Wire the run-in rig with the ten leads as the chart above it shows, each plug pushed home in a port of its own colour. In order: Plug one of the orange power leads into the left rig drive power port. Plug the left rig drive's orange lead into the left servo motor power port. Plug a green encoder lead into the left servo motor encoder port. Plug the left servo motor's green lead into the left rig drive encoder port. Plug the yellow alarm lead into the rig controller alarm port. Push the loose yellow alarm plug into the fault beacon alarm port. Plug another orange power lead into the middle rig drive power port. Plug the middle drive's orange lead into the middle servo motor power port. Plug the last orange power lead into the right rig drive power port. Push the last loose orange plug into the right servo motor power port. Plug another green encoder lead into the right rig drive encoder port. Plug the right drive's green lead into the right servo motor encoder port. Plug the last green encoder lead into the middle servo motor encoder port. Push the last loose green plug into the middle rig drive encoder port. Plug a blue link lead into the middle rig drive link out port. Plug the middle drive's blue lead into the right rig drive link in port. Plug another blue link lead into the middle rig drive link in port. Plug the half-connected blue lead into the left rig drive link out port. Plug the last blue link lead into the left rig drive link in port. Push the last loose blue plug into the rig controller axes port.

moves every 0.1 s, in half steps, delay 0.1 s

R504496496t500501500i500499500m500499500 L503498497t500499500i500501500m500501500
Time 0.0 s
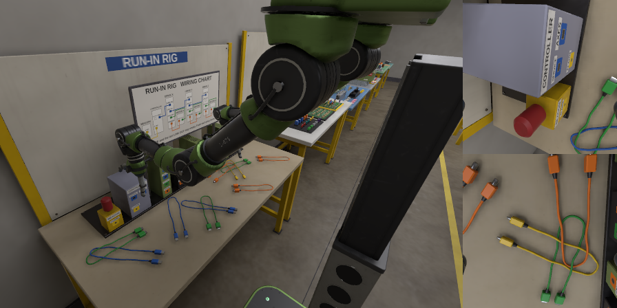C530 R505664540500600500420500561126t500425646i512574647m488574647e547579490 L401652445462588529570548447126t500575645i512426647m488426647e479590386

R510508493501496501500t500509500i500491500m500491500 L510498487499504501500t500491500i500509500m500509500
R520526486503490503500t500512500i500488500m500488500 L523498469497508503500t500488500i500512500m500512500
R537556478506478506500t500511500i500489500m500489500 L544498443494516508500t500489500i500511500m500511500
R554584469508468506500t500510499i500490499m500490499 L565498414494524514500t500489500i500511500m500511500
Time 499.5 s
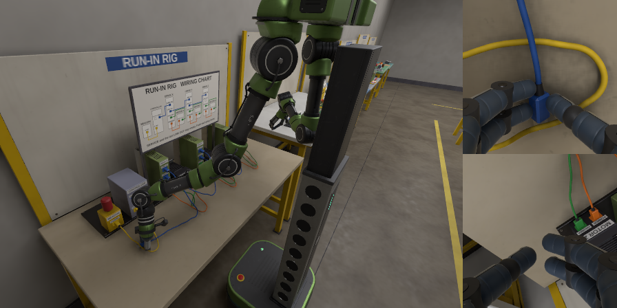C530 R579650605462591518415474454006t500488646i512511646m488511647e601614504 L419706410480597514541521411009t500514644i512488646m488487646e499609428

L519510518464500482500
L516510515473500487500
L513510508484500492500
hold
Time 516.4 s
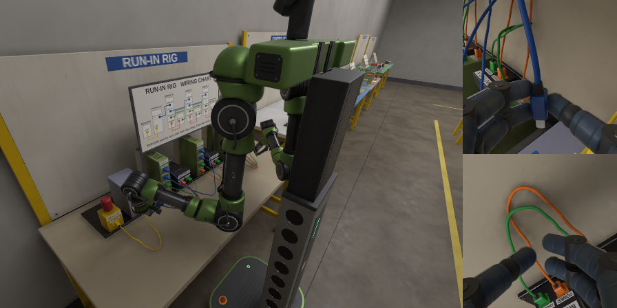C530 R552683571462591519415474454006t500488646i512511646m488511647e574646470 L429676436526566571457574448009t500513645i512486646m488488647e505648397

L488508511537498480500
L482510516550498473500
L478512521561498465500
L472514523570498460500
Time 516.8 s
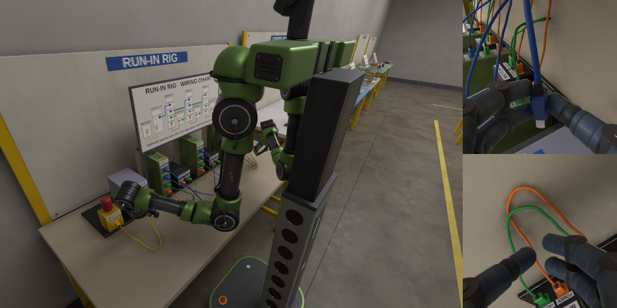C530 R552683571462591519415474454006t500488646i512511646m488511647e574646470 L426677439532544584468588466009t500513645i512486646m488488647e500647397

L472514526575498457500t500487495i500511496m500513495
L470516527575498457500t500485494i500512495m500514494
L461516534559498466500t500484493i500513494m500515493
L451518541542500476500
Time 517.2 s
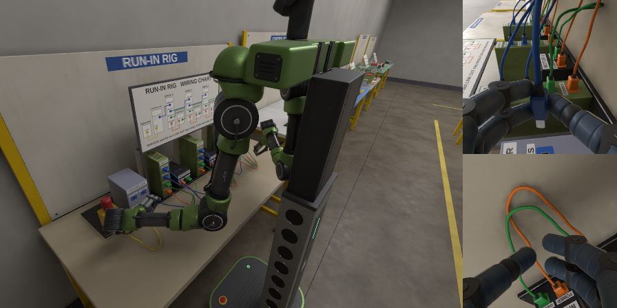C530 R552683571462591519415474454006t500488646i512511646m488511647e574646470 L422679444537500593490599503008t500513645i512486646m488489647e487646396

L448514544523500488500m500515494
L454510539
L469506526
hold
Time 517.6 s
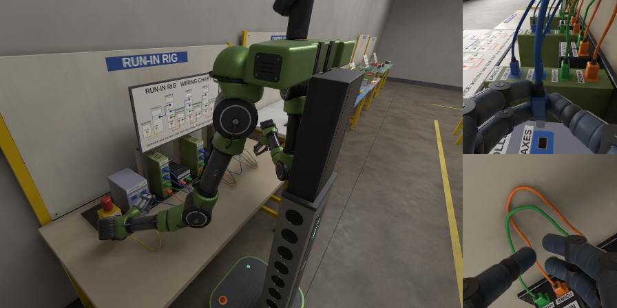C530 R552683571462591519415474454006t500488646i512511646m488511647e574646470 L414681450537489592496599514008t500513645i512487645m488489647e476643397

L495500504t500489496i500509497m500511496
hold
hold
hold
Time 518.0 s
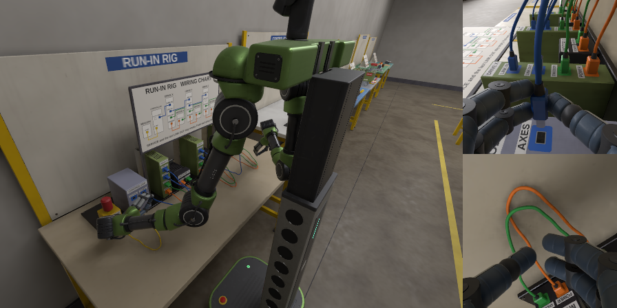C530 R552683571462591519415474454006t500488646i512511646m488511647e574646470 L413681451537489592496599514009t500513646i512486646m488489647e475643397

L497498502500498503500
L489498506
L484498509499500506500
L483498510
L483498510
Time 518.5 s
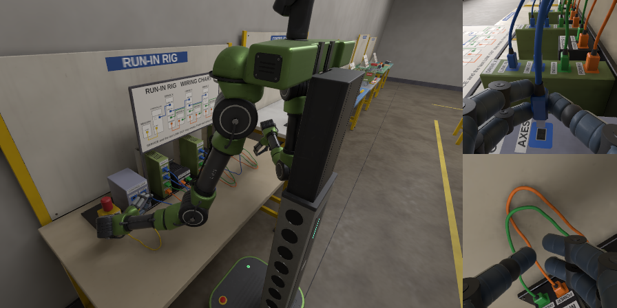C530 R552683571462591519415474454006t500488646i512511646m488511647e574646470 L411681452537490592494599513009t500514646i512486646m488489647e473642398

L486498511
L487498510
L487498510
L487498510
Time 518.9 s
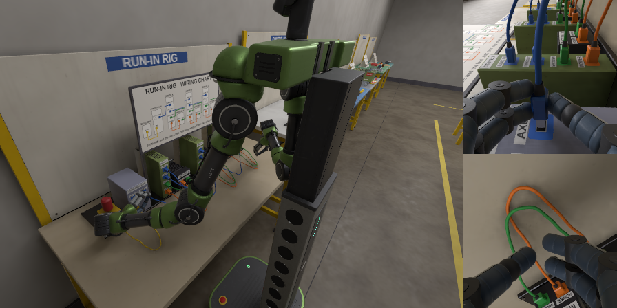C530 R552683571462591519415474454006t500488646i512511646m488511647e574646470 L409681453537490592493599513009t500514646i512486646m488489647e471641398

L489498508
L492498506
Lt500486495i500510496m500512495
Lt500485493i500511495m500513494
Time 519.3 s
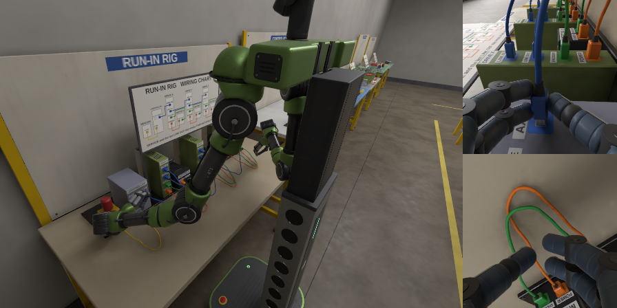C530 R552683570462591519415474454006t500488646i512511646m488511647e574646470 L407681454538490592493599513009t500513646i512486646m488489647e469640398

Lt500483493i500513495m500515494
hold
hold
L494498505
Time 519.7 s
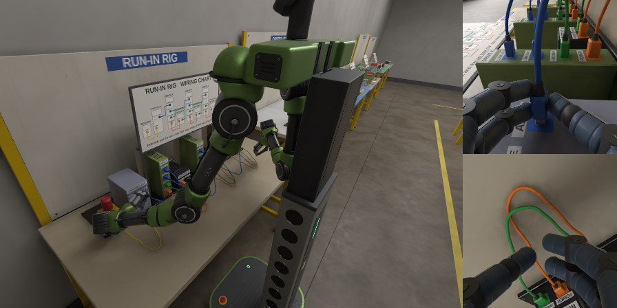C530 R552683571462591519415474454006t500488646i512511646m488511647e574646470 L407681455537490592493599513008t500513646i512486646m488489647e469640398

L488498511
L484498515
L481498514
L482498513
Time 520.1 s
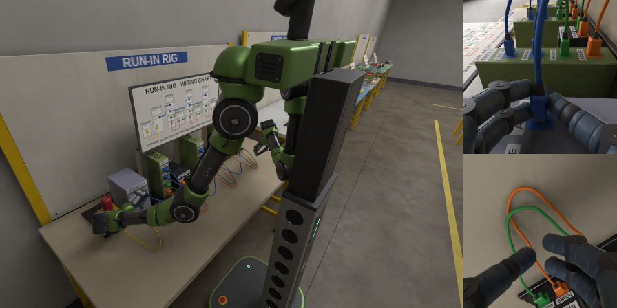C530 R552683570462591519415474454006t500488646i512511646m488511647e575646470 L406681456538490592493599513008t500513646i512486646m488489647e466639399

hold
L495498504t500482492i500512496m500514494
L502496499
L506498495
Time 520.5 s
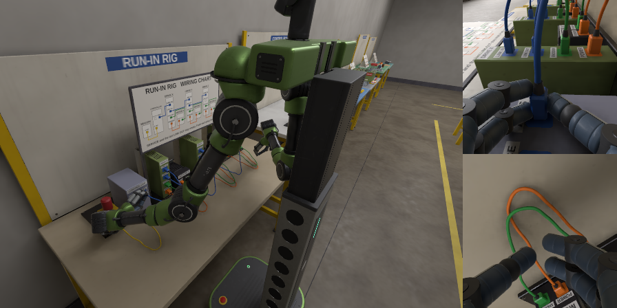C530 R553683570462591519415474454006t500488646i512511646m488511647e575646470 L406681456538490592493599513008t500513646i512486646m488488647e466639399

L508498494
L509498496
Lt500485493i500510496m500513495
Lt500487494i500508497m500511495
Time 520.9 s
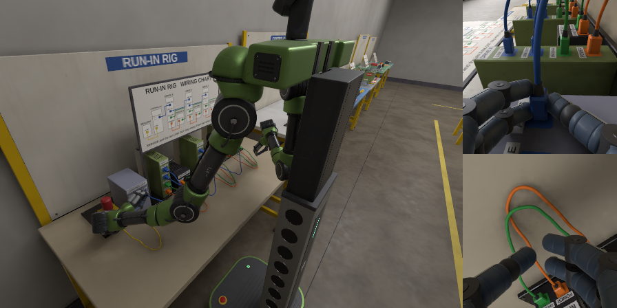C530 R552683571462591519415474455006t500488646i512511646m488511647e574646470 L406681456537490592493599513008t500513646i512486646m488488647e468640399

Lt500485494i500509497m500512495
Lt500484492i500511496m500513494
Lt500482492i500512496m500515494
Lt500486494i500509497m500511496
L505498496t500495498i500503499m500504499
L502496499t500501500i500499500m500499500
